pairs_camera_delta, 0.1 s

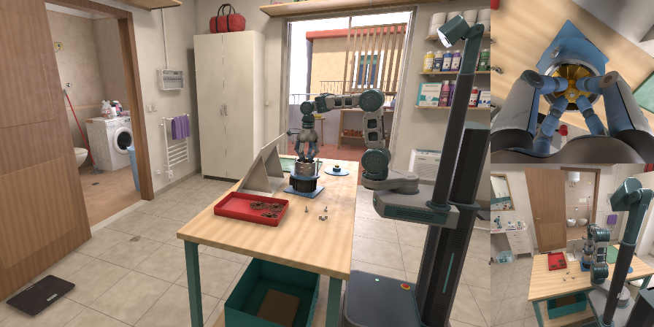R 319 -30 1438, 1 95 30, 63 -24 74, 25, tips 0 -23 156, 22 0 157, 0 22 157, -23 0 157. Base. Camera 585, -1 -96 -29

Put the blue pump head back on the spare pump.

position x=+0 y=+0 z=+0 grip=+5 thumb thumb_x=+0 thumb_y=-2 thumb_z=+1 index index_x=+4 index_y=+0 index_z=+0 middle middle_x=+0 middle_y=+4 middle_z=+0 ring ring_x=-3 ring_y=+0 ring_z=+0 | base forward=+0 left=+0 turn_left=+0.0
